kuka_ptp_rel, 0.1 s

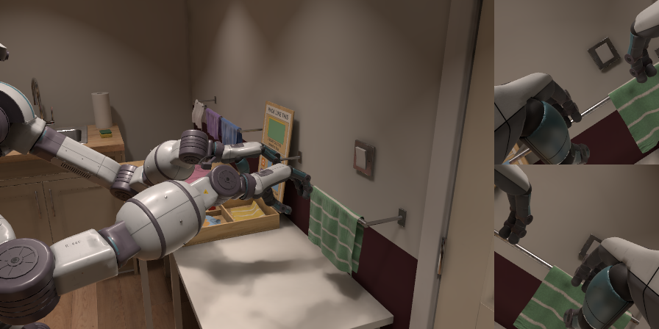R joints 85 46 -59 91 33 -28 39, 953 -188 1094, 60 24 -77, 72 26 64, 40, tips 21 28 153, 30 88 155, 6 88 155. L joints 74 11 -44 95 -12 -75 50, 914 -21 1101, 59 5 -81, -80 -8 -59, 40, tips 21 -28 153, 30 -88 154, 6 -88 154. Torso joints 476. Base. Camera 693 -1214 1543, 12 94 -31, 99 -13 -1

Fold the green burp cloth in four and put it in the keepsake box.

R: PTP_REL {A1 -0.13, A2 0.78, A3 0.26, A4 -1.61, A5 1.01, A6 2.97, A7 -1.01}
R: GRIP(40.8)
L: PTP_REL {A1 1.19, A2 -1.93, A3 -0.82, A4 -2.49, A5 -1.54, A6 0.03, A7 0.99}
L: GRIP(39.6)
